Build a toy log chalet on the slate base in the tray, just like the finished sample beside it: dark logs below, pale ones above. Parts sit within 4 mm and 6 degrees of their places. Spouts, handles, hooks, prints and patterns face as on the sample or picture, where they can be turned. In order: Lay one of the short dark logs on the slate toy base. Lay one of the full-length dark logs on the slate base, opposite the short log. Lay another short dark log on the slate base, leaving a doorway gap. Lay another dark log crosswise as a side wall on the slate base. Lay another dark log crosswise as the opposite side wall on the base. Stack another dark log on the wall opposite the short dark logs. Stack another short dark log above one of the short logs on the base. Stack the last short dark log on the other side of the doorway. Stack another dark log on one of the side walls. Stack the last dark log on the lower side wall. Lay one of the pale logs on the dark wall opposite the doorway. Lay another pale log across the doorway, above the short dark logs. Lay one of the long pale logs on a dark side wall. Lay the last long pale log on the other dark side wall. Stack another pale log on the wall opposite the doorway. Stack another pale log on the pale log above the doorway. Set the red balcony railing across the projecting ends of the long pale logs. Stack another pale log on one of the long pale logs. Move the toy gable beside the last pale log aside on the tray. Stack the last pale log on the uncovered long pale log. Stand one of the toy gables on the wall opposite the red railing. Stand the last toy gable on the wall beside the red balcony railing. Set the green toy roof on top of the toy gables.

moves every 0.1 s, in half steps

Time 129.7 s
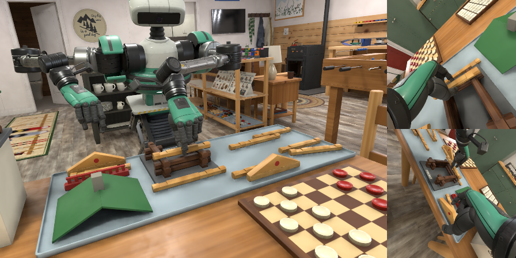C518 R420554431500600500585500447041t515508624i515585625m506544574r490540566l479539559e340504502 L489565406499600503460497591006t516469625i516440625m506455563r490457556l478458551e532512495

L500506502
L500506502
L500506500
L500506500
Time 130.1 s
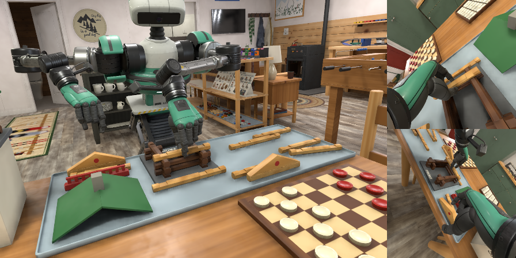C518 R420554431500600500585500447041t515508624i515585625m506544574r490540566l479539559e340504502 L489566406499600503459497591006t516469625i516440625m506455563r490457556l478458551e532513495

L500504500
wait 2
Lt500493498i500506498
L500500500t500498499i500502499
Lt500501500i500499500
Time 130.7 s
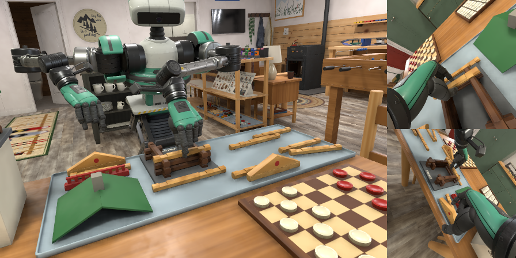C518 R420554431500600500585500447041t515508624i515585625m506544574r490540566l479539559e340504502 L489567406499600503459497591007t515470624i516439625m506455563r490457556l478458551e532513495

Lt500501500
L500500502t500502500i500498500
Lt501502500i500498500
Lt501504500i500496500
Lt500502500i500496500m500500502r500501502l500501501
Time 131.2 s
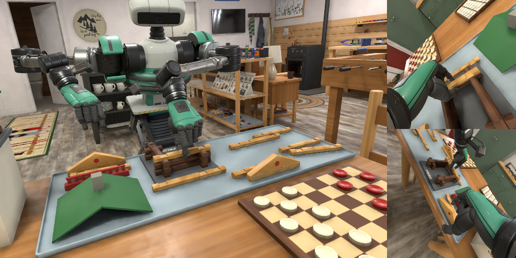C518 R420554431500600500585500447041t515508624i515585625m506544574r490540566l479539559e340504502 L489567406499600503459497591012t516472625i516436626m506455563r490457556l478458551e532513495

Lm500503504r501504504l501502505
Lm500502507r500501505l500501503
Li499500500m500501507r500501503l501501505
L500498500r500499504l501501504
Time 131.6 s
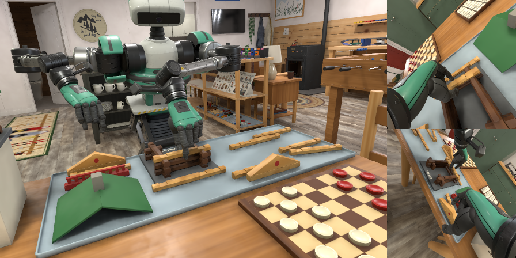C518 R420554431500600500585500447041t515508624i515585625m506544574r490540566l479539559e340504502 L489567406499600503459497591013t516473625i516433626m506458569r490459560l478460555e532513495

L500496500t499499500m500499504
L501484502r500500503l500500502
L507472506l500500501
L530464522r500500502
